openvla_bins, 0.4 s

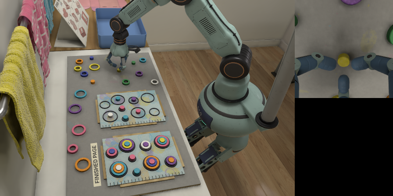R -148 -162 1327, -9 73 68, -55 53 -64, 26, tips 0 -21 132, 18 11 133, -18 10 133. Base. Camera 839, 9 -73 -68

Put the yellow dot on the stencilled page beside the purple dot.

127 135 135 128 128 128 46 128 128 128 128 128 128 128 128 128 128 128 128
